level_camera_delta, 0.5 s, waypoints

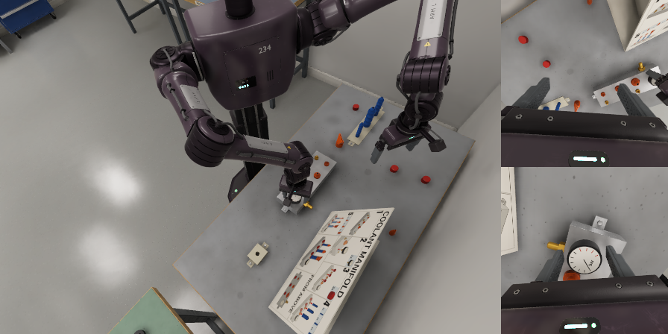R 63 921 407, 0 100 0, -94 0 33, 68. L 351 694 438, 0 100 0, -95 0 -31, 110. Base. Camera 1848, -10 85 51, 99 12 0

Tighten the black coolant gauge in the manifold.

R500500500500501500469 L500500500 B500500500
